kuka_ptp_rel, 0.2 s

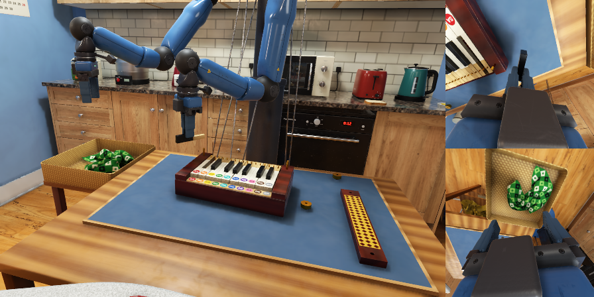R joints -6 35 78 0 -114 36, 623 -160 227, 0 0 -100, -50 -87 0, 94. L joints -9 0 114 1 -113 8, 416 157 139, 0 -1 -100, -2 -100 1, 11. Torso joints 768. Base. Camera 886 913 401, -60 -73 -33, -78 63 3

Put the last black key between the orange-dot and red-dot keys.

R: PTP_REL {A1 0.09, A2 -0.05, A3 0.08, A4 0.05, A5 -0.01, A6 -0.07}
L: PTP_REL {A1 9.26, A2 -1.02, A3 1.02, A4 -0.08, A5 0.53, A6 5.73}
L: GRIP(6.1)
